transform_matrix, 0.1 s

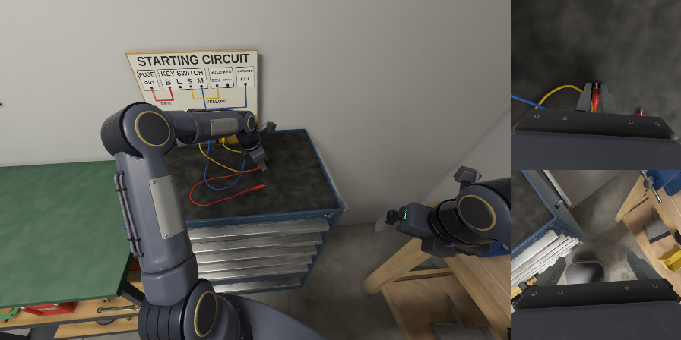R 375 -176 148, 34 0 -94, 0 -100 0, 110. L 570 253 15, 25 -23 -94, -67 -74 0, 15. Base. Head 25 45. Camera 46 35 559, 64 30 -71, 43 -90 0
right matrix: 0.940 0.004 0.341 0.375 0.005 -1.000 -0.002 -0.176 0.341 0.003 -0.940 0.148; gripper: 0.110
left matrix: 0.697 -0.672 0.251 0.570 -0.631 -0.741 -0.229 0.253 0.340 0.001 -0.940 0.015; gripper: 0.015
base: 0.000 0.000 0.000
head: 0.442 0.785

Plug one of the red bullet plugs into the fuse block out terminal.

right matrix: 0.940 0.004 0.341 0.375 0.005 -1.000 -0.001 -0.176 0.341 0.003 -0.940 0.148
left matrix: 0.697 -0.672 0.251 0.563 -0.631 -0.741 -0.230 0.259 0.341 0.002 -0.940 0.013
